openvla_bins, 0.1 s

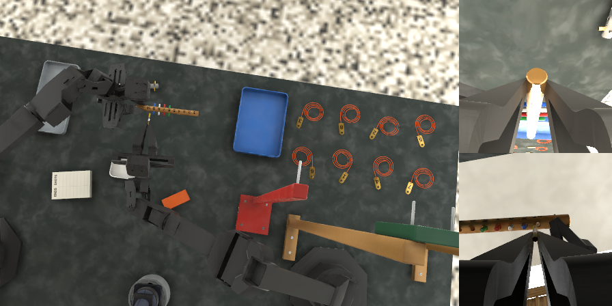R -208 -69 872, 5 -98 21, -99 -8 -11, 3. L -226 -118 875, 42 16 90, 8 -99 14, 13. Camera 965, 0 -16 -99

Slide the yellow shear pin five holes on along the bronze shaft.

127 127 128 128 128 128 6 128 128 128 128 128 128 34
